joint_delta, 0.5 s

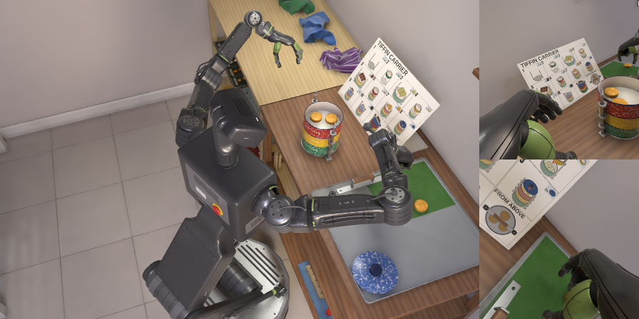R joints 111 48 -117 99 64 -71 75, 562 -293 936, -6 -12 -99, 94 -35 -1, 38, tips 15 11 124, 15 83 126, 6 43 74, -10 40 66, -22 39 60. L joints 76 41 -33 58 97 -90 -19, 587 279 1069, -14 -44 -89, -77 62 -18, 60, tips 15 -9 125, 21 -85 125, 4 -84 125, -12 -85 122, -27 -87 109. Torso joints 368. Base. Camera -470 -662 2286, 38 47 -80, 74 -67 -4

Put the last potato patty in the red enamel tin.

R482588465407485576386501t500499500i500500500m500500500r500500500l500500500 L501500500499500500500500t500500500i500500500m500500500r500500500l500500500 B500500500
